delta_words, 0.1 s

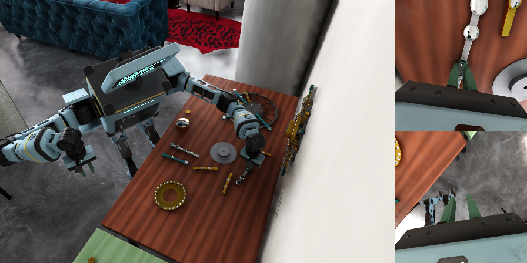R -472 922 603, 0 100 -1, -82 0 -57, 26. L 265 1107 748, 0 100 -1, -80 1 59, 11. Base. Camera 1120, 0 74 67, 100 0 0

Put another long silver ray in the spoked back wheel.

L up 7 close 11
